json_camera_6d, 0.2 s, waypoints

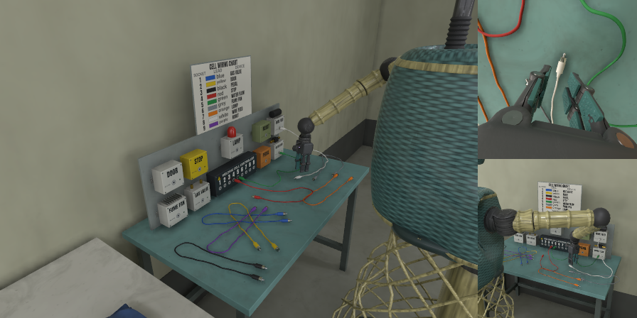R 342 44 1654, -1 93 37, -39 -35 85, 33. Base. Camera 775, -3 -92 -40
{"arm": {"position": [0.342, 0.044, 1.654], "rotation": [-0.922, 0.133, -0.363, -0.387, -0.346, 0.855], "gripper": 0.033}, "base": [0.000, 0.000, 0.000]}

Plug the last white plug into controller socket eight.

{"arm": {"position": [0.342, 0.047, 1.655], "rotation": [-0.922, 0.133, -0.363, -0.387, -0.346, 0.855], "gripper": 0.033}, "base": [0.000, 0.000, 0.000]}
